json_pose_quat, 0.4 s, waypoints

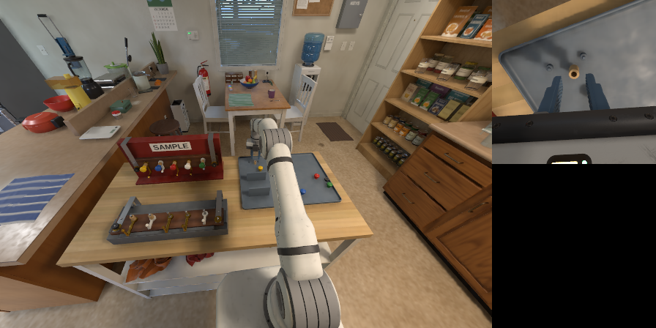R 781 -12 63, -1 0 -100, -26 -96 0, 32. Base. Camera 7 140 731, 73 -9 -68, -12 -99 0
{"arm": {"position": [0.781, -0.012, 0.063], "rotation": [0.001, -0.991, 0.133, 0.004], "gripper": 0.032}, "base": [0.000, 0.000, 0.000]}

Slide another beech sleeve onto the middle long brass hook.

{"arm": {"position": [0.781, -0.011, 0.024], "rotation": [0.000, -0.991, 0.133, 0.003]}}
